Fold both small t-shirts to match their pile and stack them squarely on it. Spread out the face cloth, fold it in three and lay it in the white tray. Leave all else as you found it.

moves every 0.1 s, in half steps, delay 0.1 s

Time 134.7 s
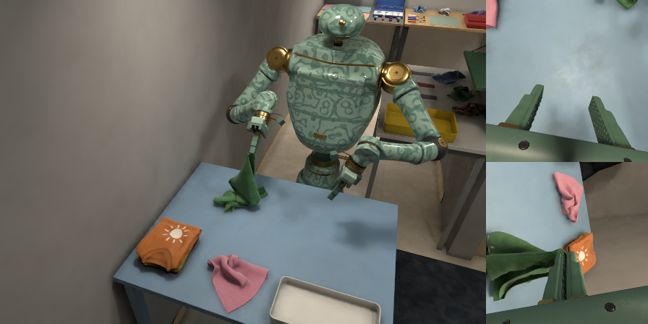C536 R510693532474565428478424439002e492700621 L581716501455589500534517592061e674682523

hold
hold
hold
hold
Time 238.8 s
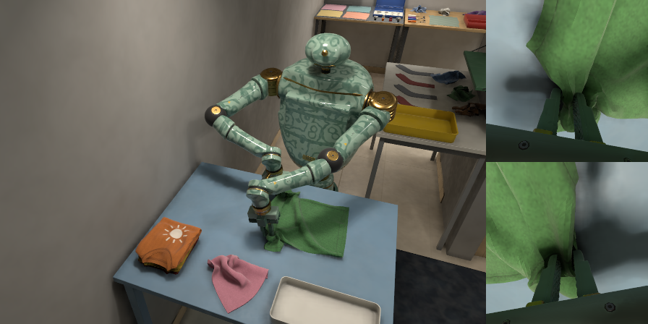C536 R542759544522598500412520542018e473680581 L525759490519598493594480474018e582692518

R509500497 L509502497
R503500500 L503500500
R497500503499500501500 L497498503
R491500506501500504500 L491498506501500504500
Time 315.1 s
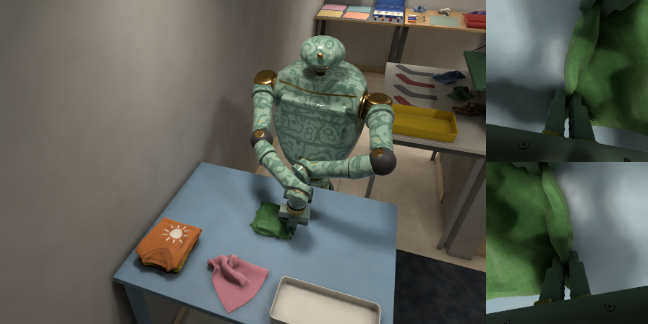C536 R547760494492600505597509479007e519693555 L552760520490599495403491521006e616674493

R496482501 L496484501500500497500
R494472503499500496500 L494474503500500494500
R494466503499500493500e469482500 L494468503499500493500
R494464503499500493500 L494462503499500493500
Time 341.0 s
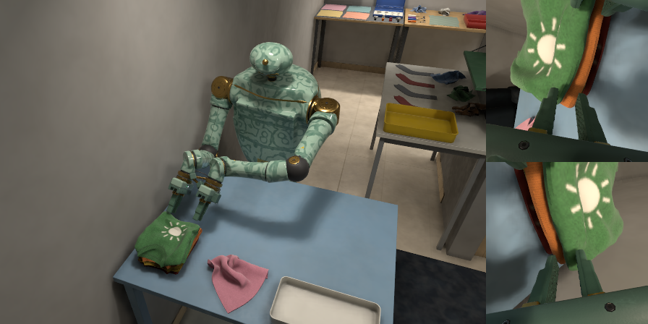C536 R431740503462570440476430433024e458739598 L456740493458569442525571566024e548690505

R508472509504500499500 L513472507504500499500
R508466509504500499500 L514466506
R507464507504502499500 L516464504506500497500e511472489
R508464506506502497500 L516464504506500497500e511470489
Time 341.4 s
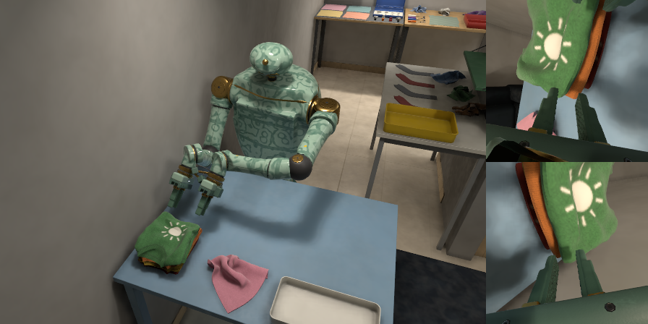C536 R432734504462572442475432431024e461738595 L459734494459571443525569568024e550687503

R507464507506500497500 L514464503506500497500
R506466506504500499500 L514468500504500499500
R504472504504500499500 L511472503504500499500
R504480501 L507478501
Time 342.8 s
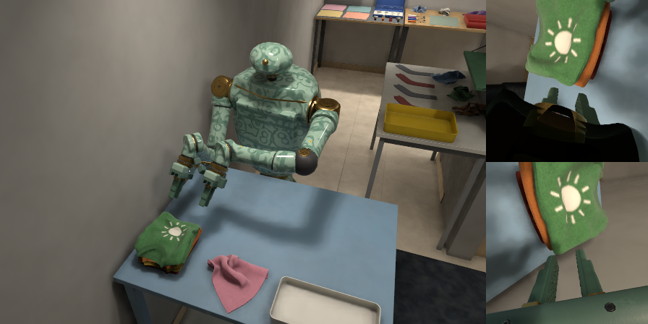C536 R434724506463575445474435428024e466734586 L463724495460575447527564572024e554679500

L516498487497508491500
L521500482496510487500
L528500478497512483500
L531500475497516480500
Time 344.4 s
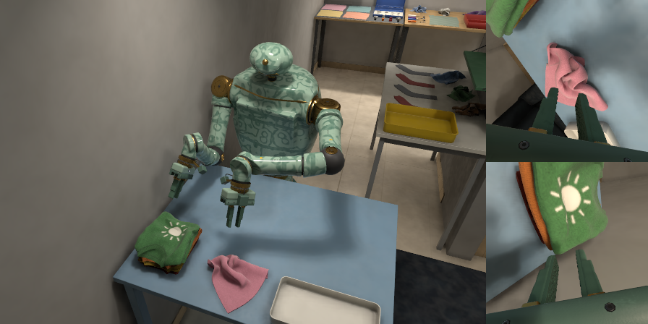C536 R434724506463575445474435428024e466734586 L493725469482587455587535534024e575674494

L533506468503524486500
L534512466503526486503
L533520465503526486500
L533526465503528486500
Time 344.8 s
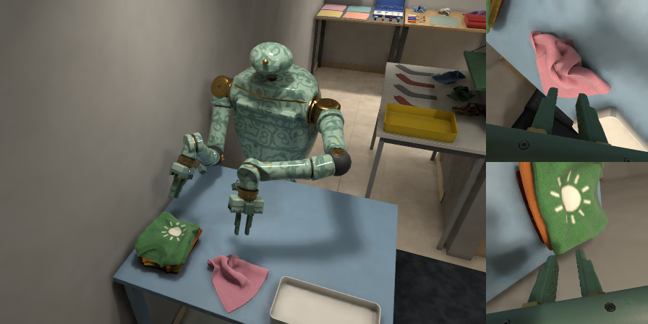C536 R434724506463575445474435428024e466734586 L500727461485590459596524517027e581675494

L536528462504532484500
L536532462506532486500
L531532463506530486500
L530532465506530486500
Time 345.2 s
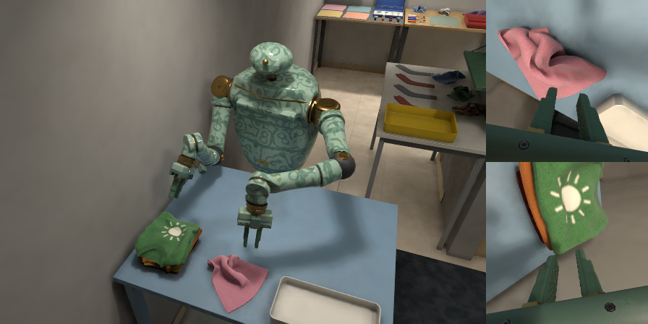C536 R434724506463575445474435428024e466734586 L508734453486593467599513495027e584679494

L529532469504528487500
L526530472503524489500
L521524476503522492500
L514518483503516492500
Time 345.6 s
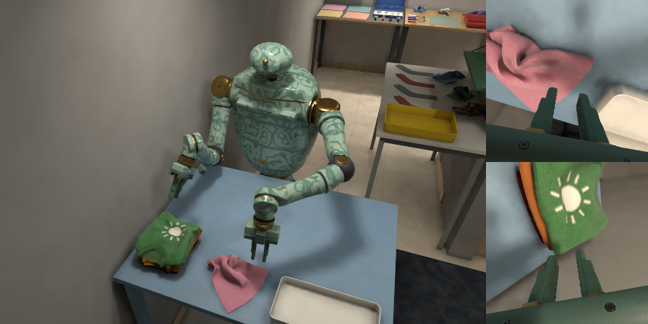C536 R434724506463575445474435428024e466734586 L514741446489596473597503474027e584683494

L510512490503510494500
L506506494500506497500
hold
hold
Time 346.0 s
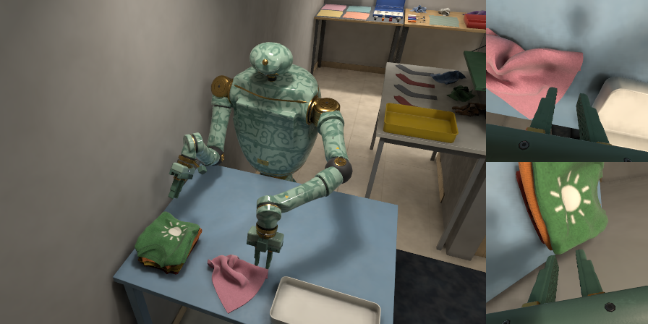C536 R434724506463575445474435428024e466734586 L516744443491597476594500465027e583684495

hold
L500502500
L500506497501500501500
L499514496
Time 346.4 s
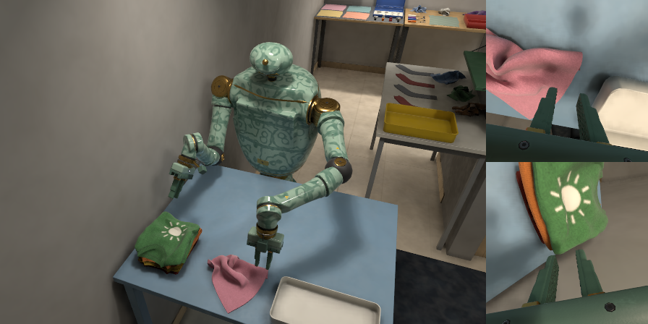C536 R434724506463575445474435428024e466734586 L516745443491597476594500465027e583684495

L499520496503500503500
L497524497501500504500
L497524494501500504500
L497526494503500503500e489508503
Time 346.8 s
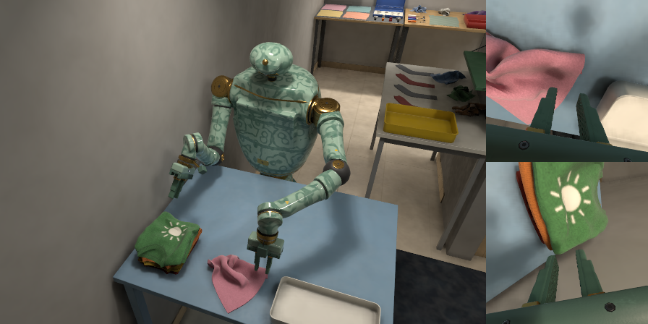C536 R434724506463575445474435428024e466734586 L516750441489597477594503465027e581687495

L499528496
L499524496500500503500
L500524497
L499522499
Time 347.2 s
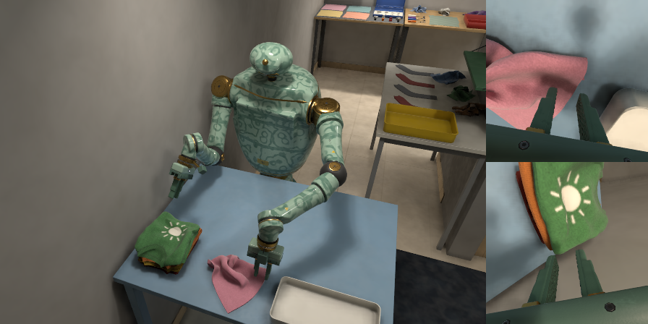C536 R434724506463575445474435428024e466734586 L515756440487597479594505465027e579690496

L499520499
L499516499500500500500
L500516500
L500514500
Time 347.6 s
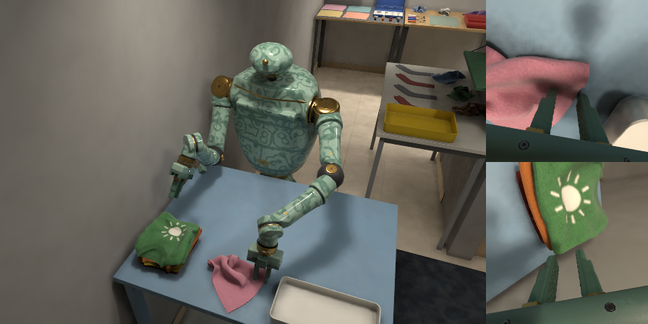C536 R434724506463575445474435428024e466734586 L515760439487597479594505465027e577692496

L500510500
L500510500
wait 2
L499510501500500500497
L496510501
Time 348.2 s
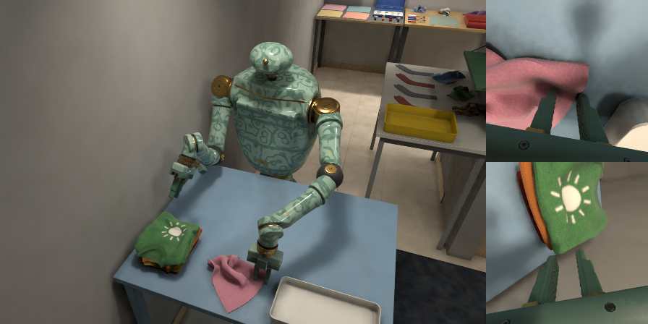C536 R434724506463575445474435429024e466734586 L515761440486597479594506465025e577693497

L496510501500500497497
hold
L497510503500500500497
L497510503
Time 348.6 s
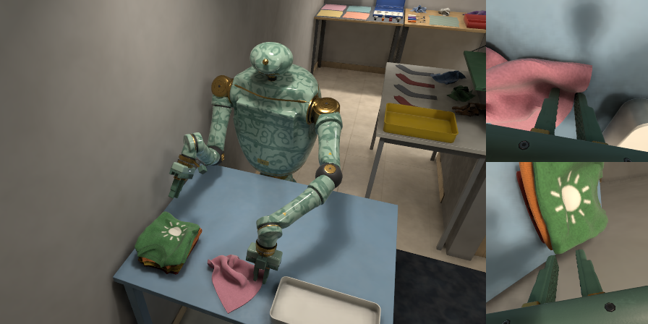C536 R434724506463575445474435429024e466734586 L514761440487597479594505465019e576693497

L497510503500500500497
hold
L497510503500500497497
L497510503500500497495
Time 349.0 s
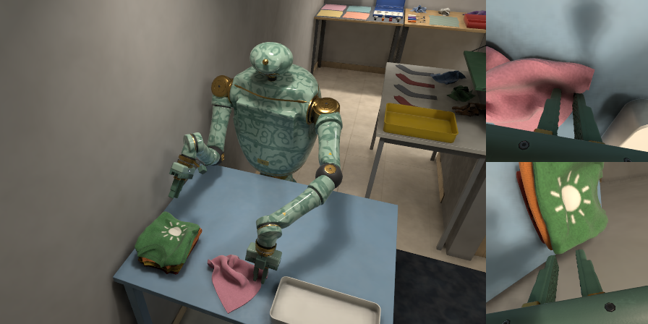C536 R434724506463575445474435429024e466734586 L513761440486597479594506465016e576693497

L497510503
L499510504500500500493
L496510504500500500493
L497512503501500499500
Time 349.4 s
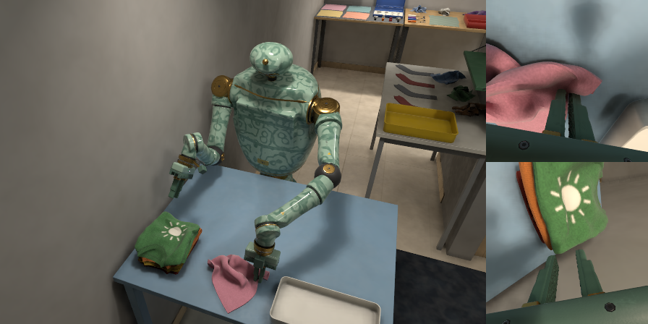C536 R434724506463575445474435429024e466734586 L512761440486597478594506465006e575693497

L497512503
hold
L499512504500500500490
hold
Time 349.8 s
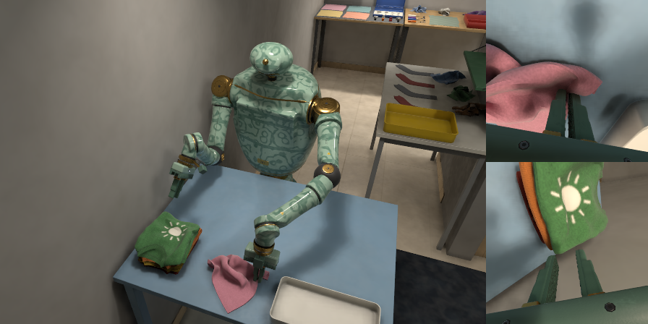C536 R434724506463575445474435429024e466734586 L512761440487597479594505465004e575693497

hold
L500506503
L500500503500500497500
L500490503500500494500
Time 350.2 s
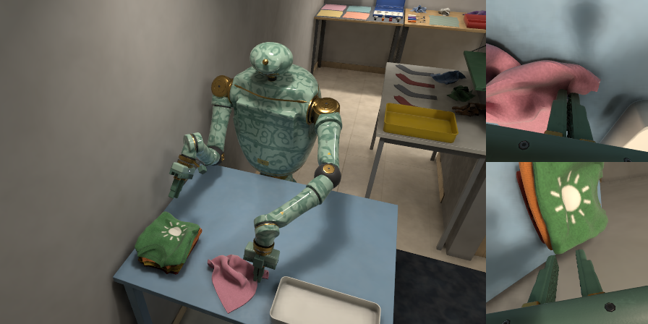C536 R434724506463575445474435428024e466734586 L512760440487597478594505466004e575692497

L501480501
L501470501499500496500
L501464501499500496500
L500466500
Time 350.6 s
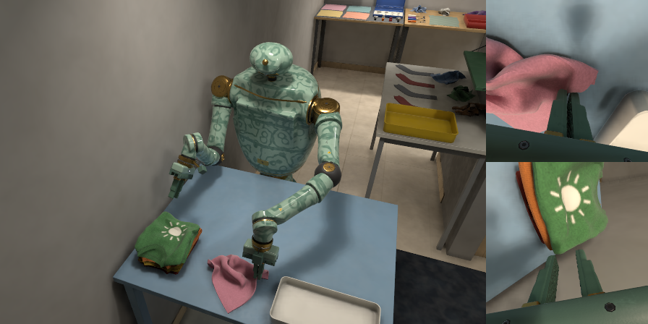C536 R434724506463575445474435428024e466734586 L512756441490597478594502466003e575690496

L500468500500500497500
L503466503
L504466504500496500500
L506464506501492501500e511476494
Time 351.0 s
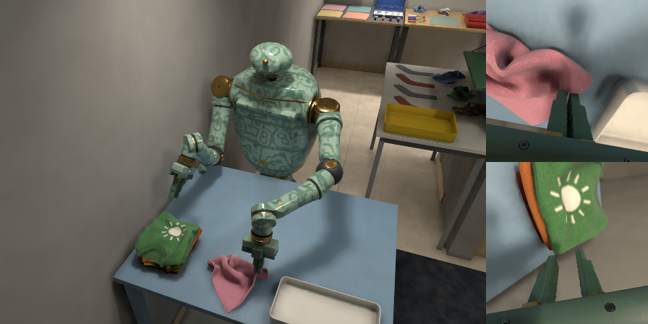C536 R434724506463575445474435428024e466734586 L512748441492597477594500466003e575687495

L506462511504490501500
L507462513504488501500
L508462514504488501500
L507466513504488501500
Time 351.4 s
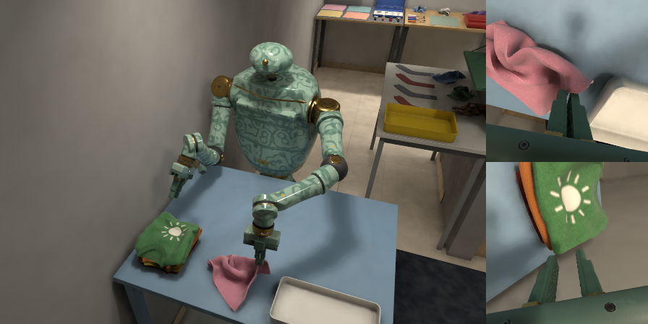C536 R434724506463575445474435428024e466734586 L514739443492597479597502475003e580681494

L506472511504488501500
L506480509503492500500
L504486507500494500500
hold
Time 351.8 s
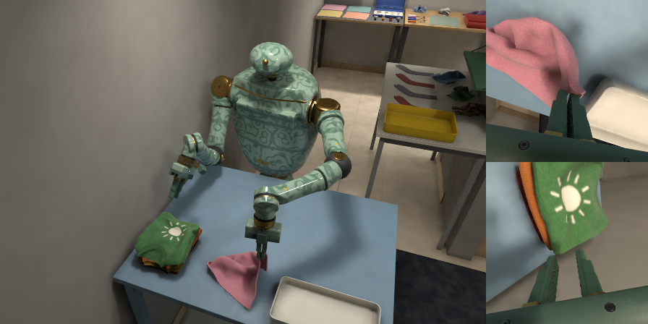C536 R434724506463575445474435428024e466734586 L515735445493598480598503481003e581679494

hold
L500498500
L500498500501500501500
hold
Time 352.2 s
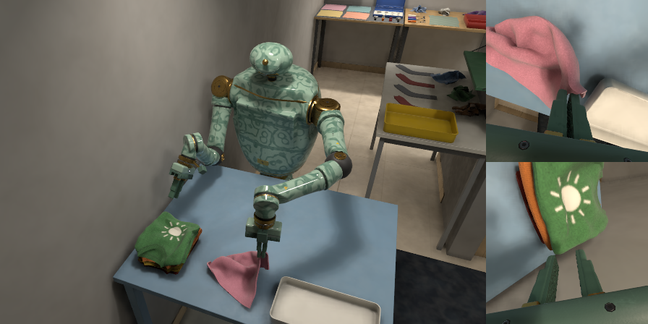C536 R434724506463575445474435428024e466734586 L515734445493598480598504482003e581678494

hold
hold
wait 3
L501500504
L504500507
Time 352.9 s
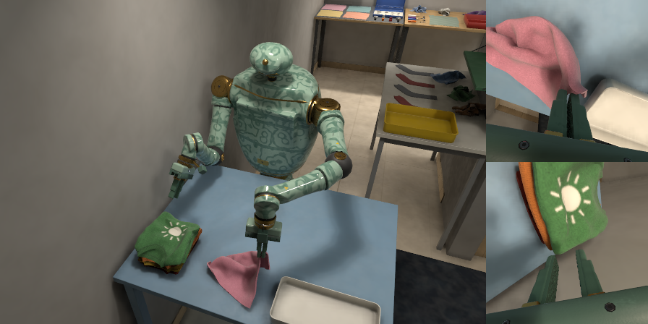C536 R434724506463575445474435428024e466734586 L515734445492598480598504482003e581678494

L507500510499502499500
L508500514
L511502520500502500500
L513502524501504499500
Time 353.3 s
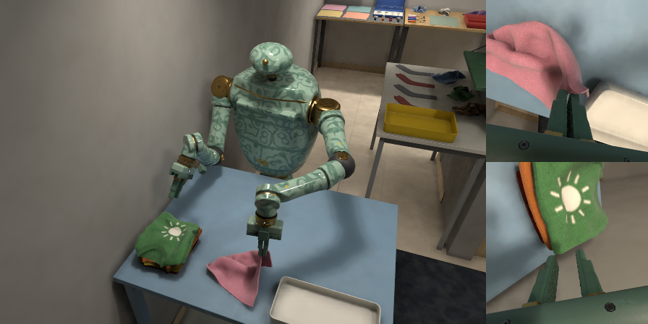C536 R434724506463575445474435428024e466734586 L517735448493598480598503481003e584678494

L514502526500504497500
L515502527499504499500
L518504530499506499500
L521504533501506499500
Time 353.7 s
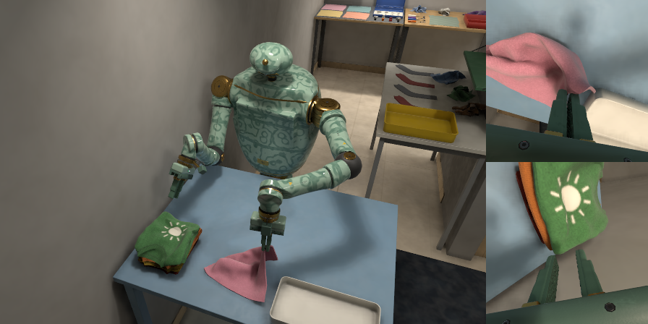C536 R434724506463575445474435428024e466734586 L520736454493598479597502476003e591679494

L520504534501506499500
L520504534499506499500
L520504534499506499500
L521502533500508500500
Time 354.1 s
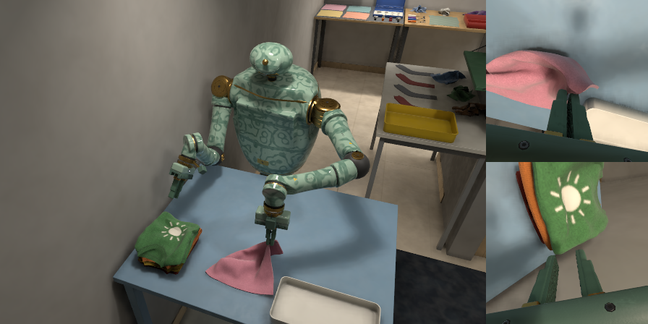C536 R434724506463575445474435428024e466734586 L524737461493597479596501473003e596679495

L520502531501508499500e527492504
L520504531501506499500
L517504531500506500500
L517504528500506500500
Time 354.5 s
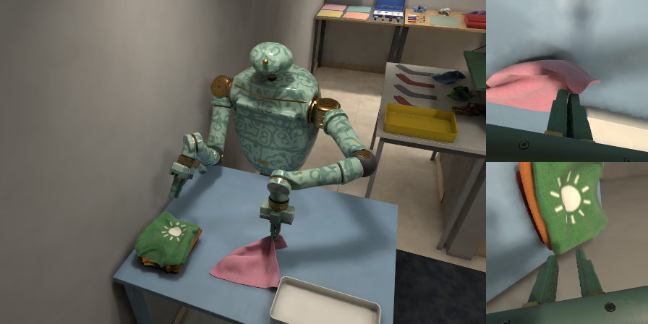C536 R434724506463575445474435428024e466734586 L529738469492597479594500467003e604678496

L518502524500508500500
L520502523500508500500
L525502523500508500500
L530502521500510500500
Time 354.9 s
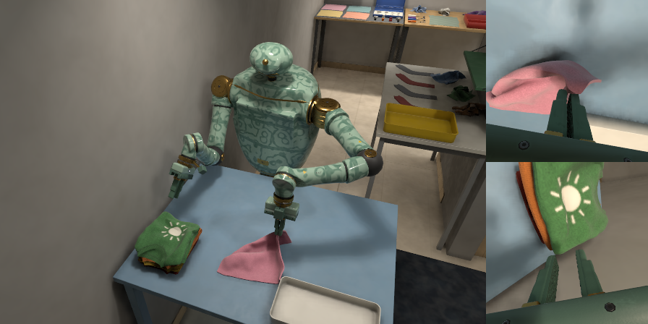C536 R434724506463575445474435428024e466734586 L532738473491597479593500462003e608678498

L534504520500512500500
L538504519500512500500
L539504517500510500500
L541502516500512500500
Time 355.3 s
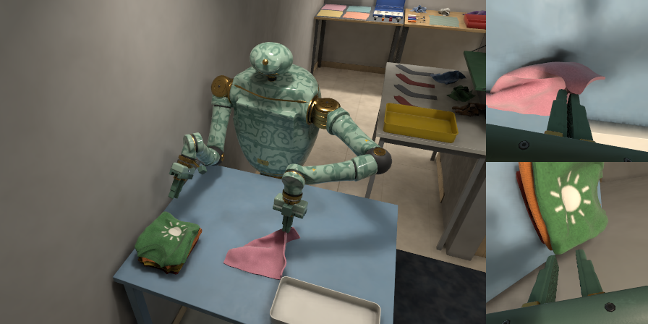C536 R434724506463575445474435428024e466734586 L540739477489597479589500455003e616679501

L544502516500512500500
L544504516500512500500
L542504514500512500500
L541502513500512500500
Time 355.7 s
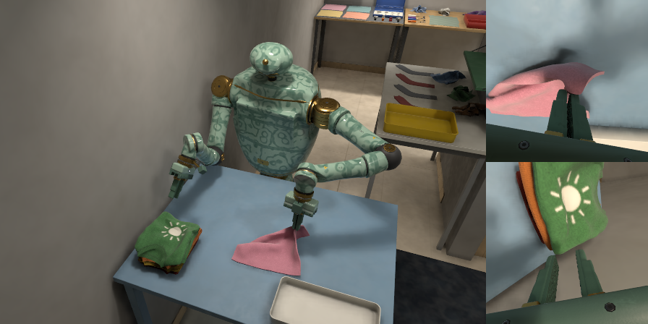C536 R434724506463575445474435428024e466734586 L550740481487597480585500447003e626679506

L540502512500510500500
L538504510500510500500
L535502507500510500500
L531500506500508500500
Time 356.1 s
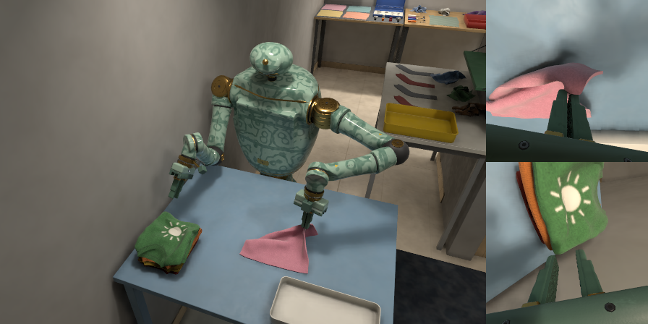C536 R434724506463575445474435428024e466734586 L558741483485597481580500440003e635678512

L525502506500506500500
L521502504500506500500
L516500504500504500500
L510500501500502500500
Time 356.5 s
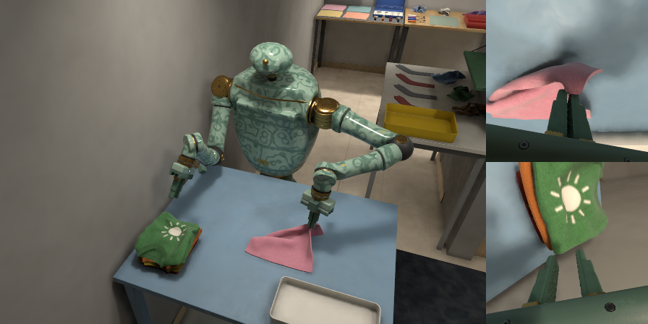C536 R434724506463575445474435428024e466734586 L563742484484597481577500436003e640677517

L504500501
hold
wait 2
L503504503
L504510504501500499500
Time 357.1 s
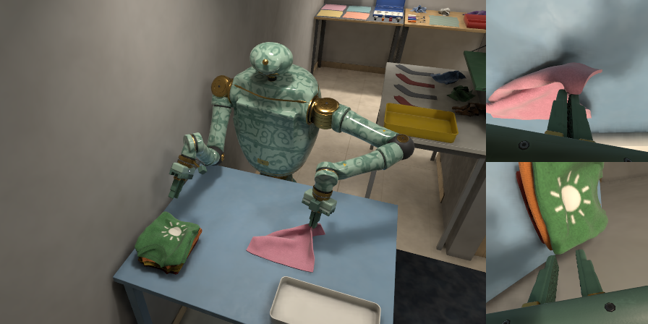C536 R434724506463575445474435428024e466734586 L564742484484597482577500436003e641677518

L507516507503496497500
L510524510503494497500
L511530511503494497500
L511530511503494497500
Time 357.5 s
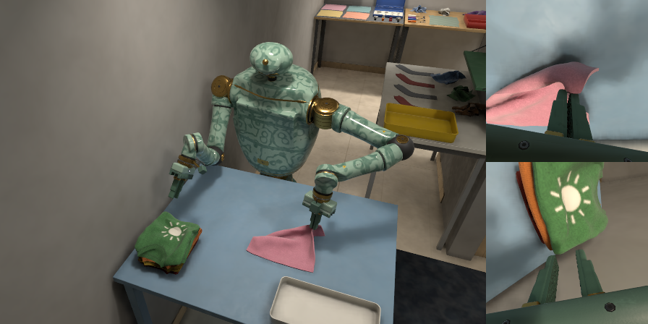C536 R434724506463575445474435428024e466734586 L566747486487598483579500438003e641678518

L510530513504494496500
L510526513503494497500
L508518509501496499500
L506512506503498500500
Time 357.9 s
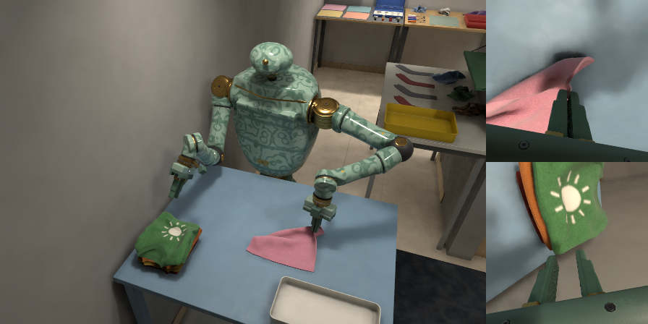C536 R434724506463575445474435428024e466734586 L568753488489598485581500441002e641679518

hold
hold
hold
L501500501500500500510
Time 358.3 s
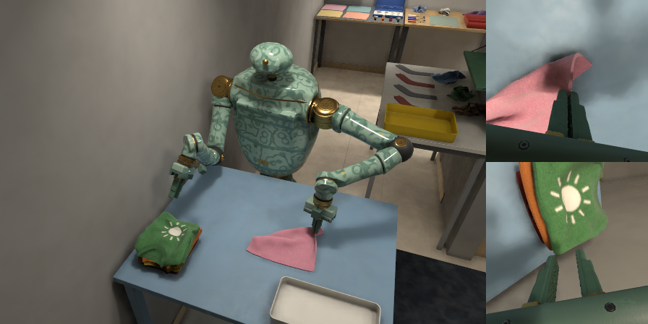C536 R434724506463575445474435428024e466734586 L569754489490598486582500442002e641679518

L501500501500500500506
L500500500500500500510
L499498501
hold
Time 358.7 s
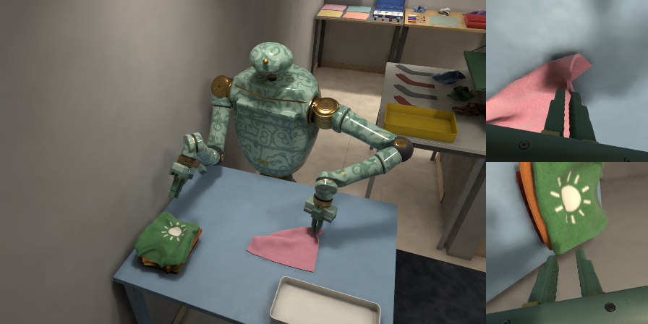C536 R434724506463575445474435428024e466734586 L569754489490598486582500442017e641679518

hold
L500500500500500500507
hold
hold
